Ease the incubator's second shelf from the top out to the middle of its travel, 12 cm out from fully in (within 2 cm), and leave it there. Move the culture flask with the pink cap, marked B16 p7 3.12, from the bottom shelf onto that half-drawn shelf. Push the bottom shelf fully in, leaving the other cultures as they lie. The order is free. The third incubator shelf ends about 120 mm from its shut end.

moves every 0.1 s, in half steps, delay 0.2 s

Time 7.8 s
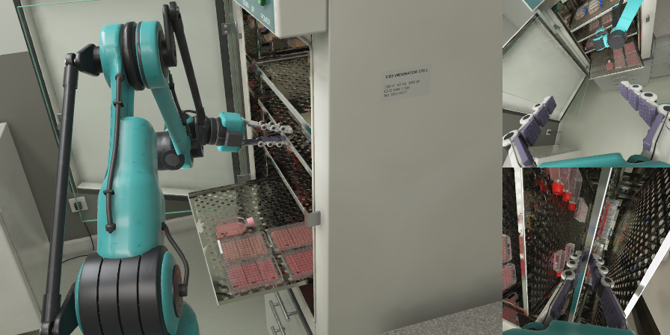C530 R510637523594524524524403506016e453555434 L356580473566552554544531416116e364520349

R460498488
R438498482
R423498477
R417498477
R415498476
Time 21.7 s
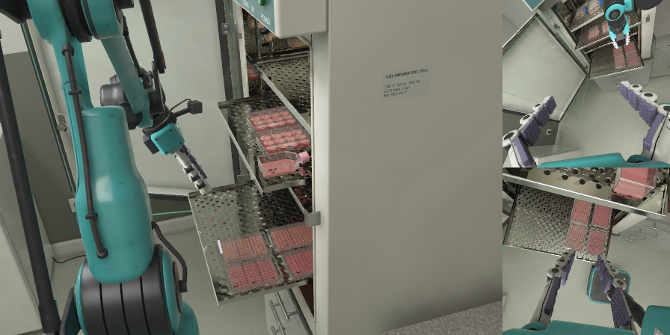C530 R460645485539591510525500403036e449527398 L355580473566552554544531416116e364520349

R447616560
R447616560499500504492
R447616560499500504500
R450616558499500504496
R459616551
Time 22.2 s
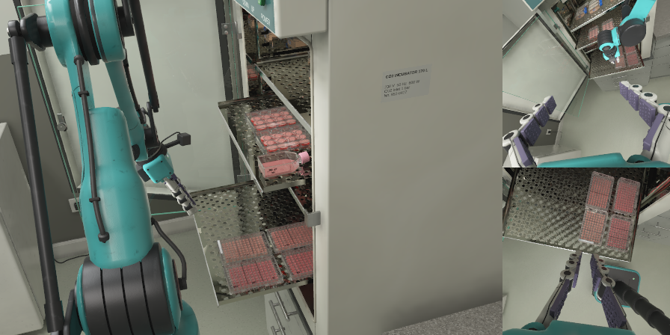C530 R448672499538592509525500403016e441543421 L355580473566552554544531416116e364520349

R469614540
R484612526
R495606513
R504594506
R508578503
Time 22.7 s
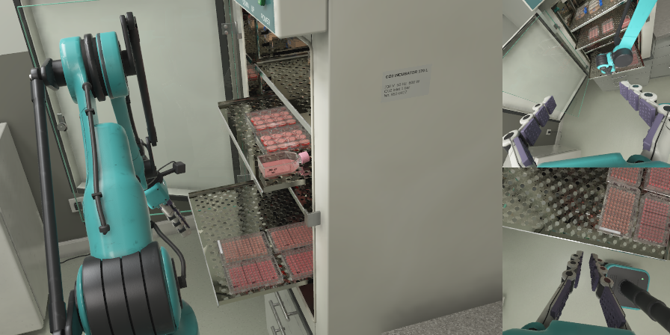C530 R443695506537592509524499403015e436562436 L355580473566552554544531416116e364520349

R506550500
hold
hold
hold
hold
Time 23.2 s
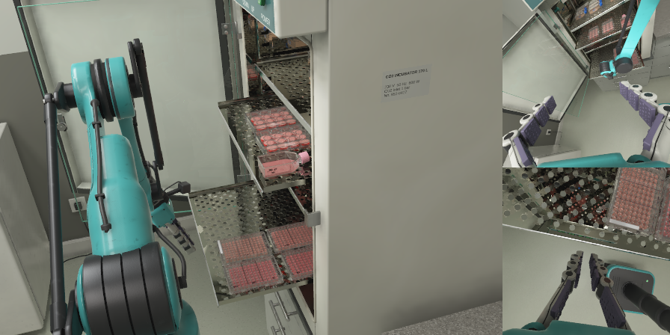C530 R444703506537593509525500403015e436570440 L355580473566552554544531416116e364520349

R514498503
R530498506
R545498510501500498500
R555498511502500494500
R571498515503500491500
R591500520505500485500
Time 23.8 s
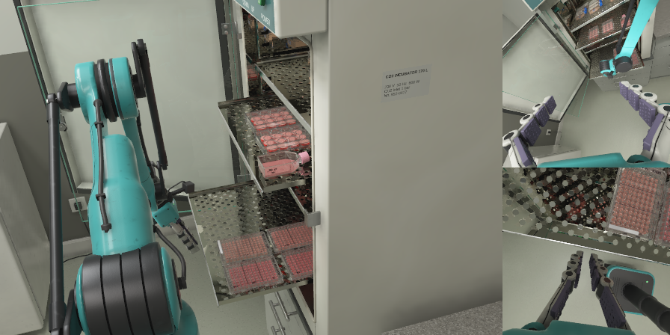C530 R449704507537592509525500403015e438571441 L355580473566552554544531416116e364520349

R606500525505500480500
R616500526506500477500
R620500528506500477500
R620500528506500477500
R620500528506500477500
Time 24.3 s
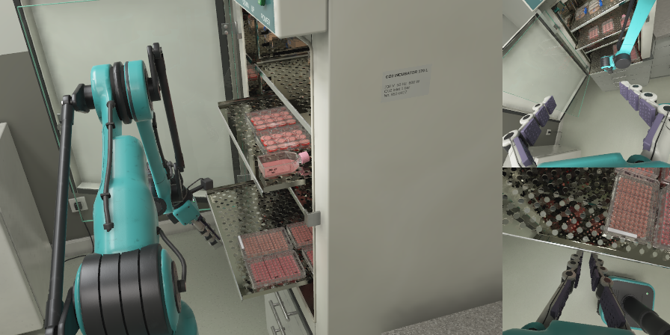C530 R465704511546588512525500403015e445574444 L355580473566552554544531416116e364520349

R620500528506500477500
R618500527506500477500
R614500526506500477500
R600498523505500479500
R584498519504500482500
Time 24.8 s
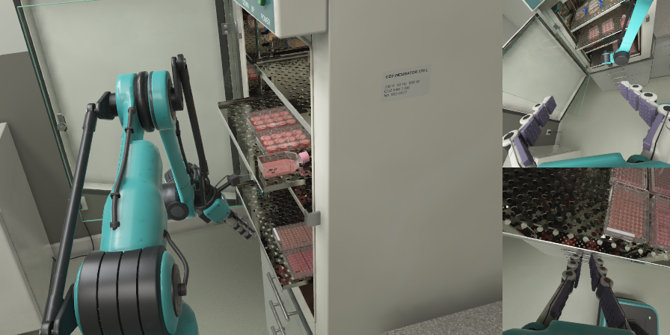C530 R488705517559579515525500403015e453581447 L355580473566552554544531416116e364520349

R567498515503500486500
R553496512503500491500
R543496509503500492500
R538496507503500492500
R528496506502500494497
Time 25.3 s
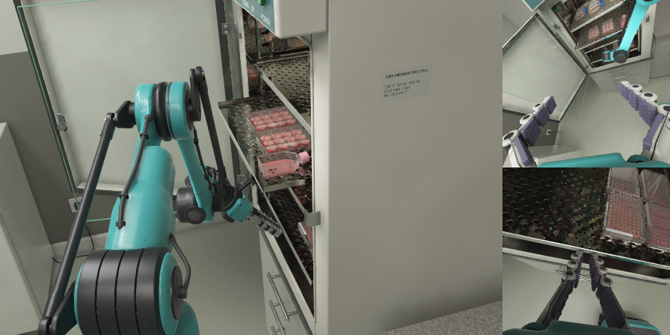C530 R502705521566573517525500403015e458585448 L355580473566552554544531416116e364520349

R518496502501500496496
R510496501501500498509
hold
hold
hold
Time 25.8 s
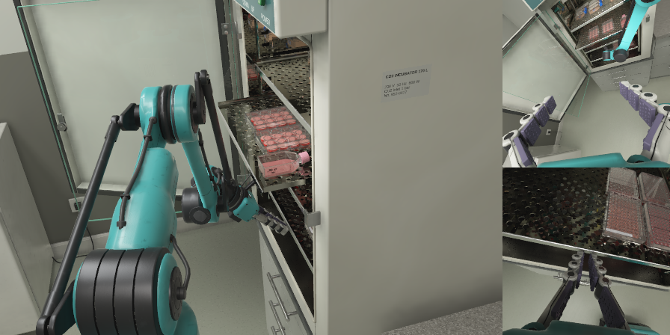C530 R505705522568572517525500403011e459586448 L355580473566552554544531416116e364520349

hold
hold
R484488492
R454478486501500498518
R415464476500500506500
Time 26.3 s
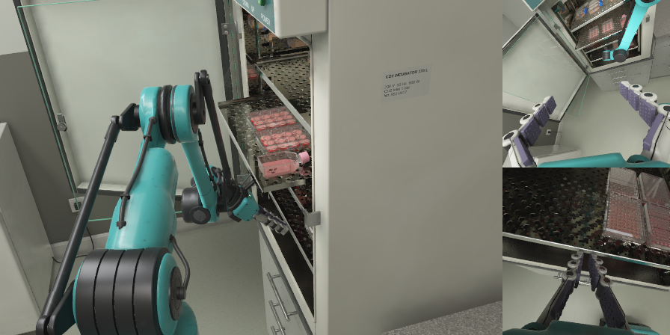C530 R505705522568571517525500403014e459586448 L355580473566552554544531416116e364520349

R387452471497500516534
R374444466493500525500
R370440465490500533540
R370440465490500539526
R376440467490500539529
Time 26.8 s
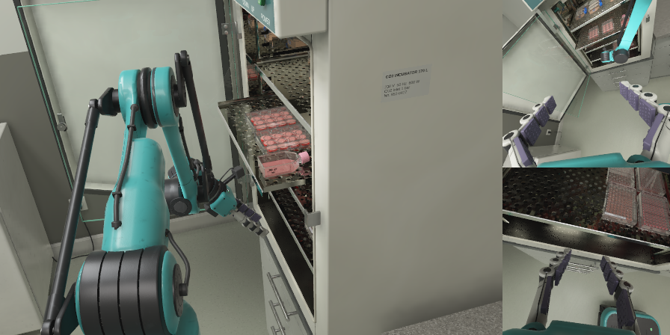C530 R482696516558580515525500403082e450573444 L355580473566552554544531416116e364520349

R392448470492500535500
R413456476492500529500
R444472484495500520500
hold
hold
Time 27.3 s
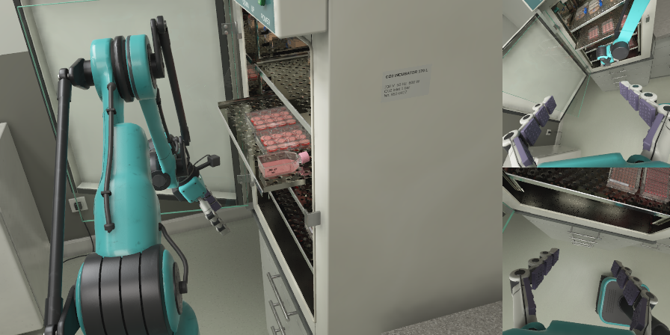C530 R465687511541590510525500403100e446560436 L355580473566552554544531416116e364520349

hold
hold
hold
hold
hold
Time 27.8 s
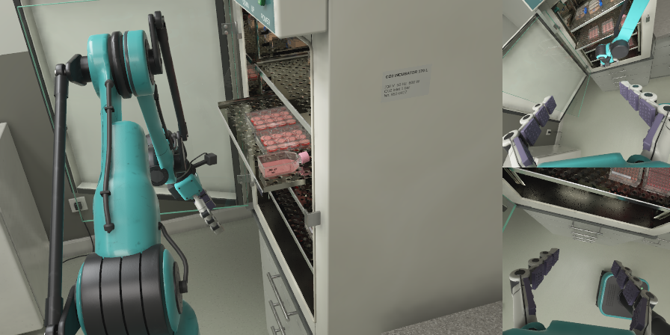C530 R463687511539591510525500403100e446559436 L356580473566552554544531416116e364520349

hold
hold
hold
hold
hold
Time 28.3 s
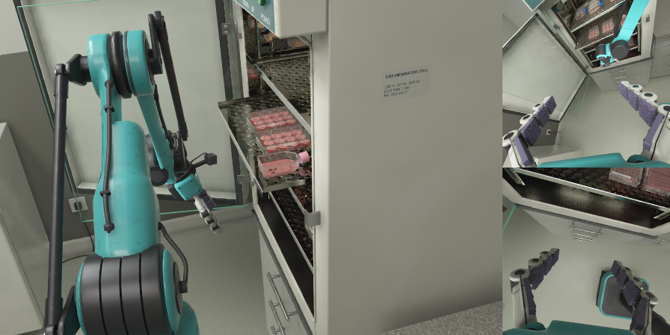C530 R463687511539591510525500403100e446559436 L356580473566552554544531416116e364520349

hold
hold
hold
hold
hold
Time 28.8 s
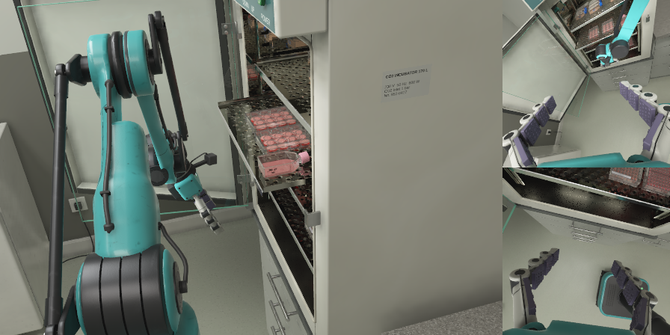C530 R463687511539591510525500403100e446559436 L356580473566552554544531416116e364520349

done
